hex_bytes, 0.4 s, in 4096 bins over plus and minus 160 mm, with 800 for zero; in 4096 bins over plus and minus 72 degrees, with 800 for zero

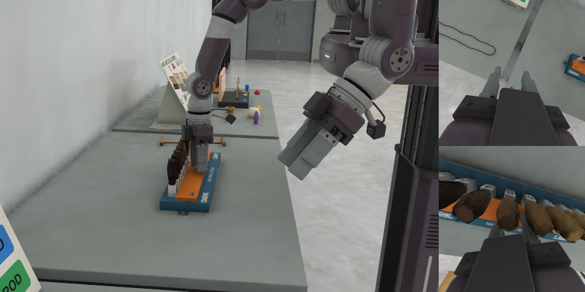R -45 424 1197, 1 100 0, -36 0 93, 38. L 127 240 698, -61 79 -11, -18 -1 98, 46. Base. Camera 474, 1 29 96, 100 -3 0

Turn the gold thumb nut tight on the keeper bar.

7EF7E67FF7FF7FD7C798E80080080080080080081B800800800
